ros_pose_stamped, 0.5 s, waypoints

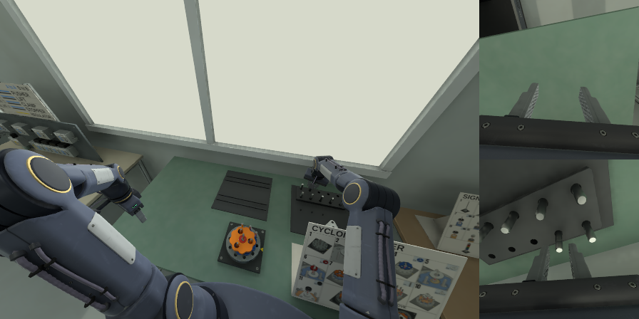R 720 -222 75, 28 -8 -96, 30 96 0, 28. L 278 500 182, 0 0 -100, 26 97 0, 60. Base. Camera 55 22 762, 73 19 -65, 25 -97 0
right_pose: {position: {x: 0.7196, y: -0.2224, z: 0.0751}, orientation: {x: 0.149, y: 0.978, z: -0.020, w: 0.147}}
right_gripper: {position: 0.0277}
left_pose: {position: {x: 0.2778, y: 0.4999, z: 0.1815}, orientation: {x: -0.130, y: -0.991, z: -0.001, w: 0.000}}
left_gripper: {position: 0.0595}
base: {forward: 0.0000, left: 0.0000, turn_left: 0.000}

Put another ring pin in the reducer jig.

right_pose: {position: {x: 0.7197, y: -0.2220, z: 0.0650}, orientation: {x: 0.149, y: 0.978, z: -0.020, w: 0.147}}
right_gripper: {position: 0.0000}
left_pose: {position: {x: 0.2779, y: 0.5000, z: 0.1815}, orientation: {x: -0.130, y: -0.991, z: -0.001, w: 0.000}}
base: {forward: 0.0001, left: 0.0001, turn_left: 0.001}
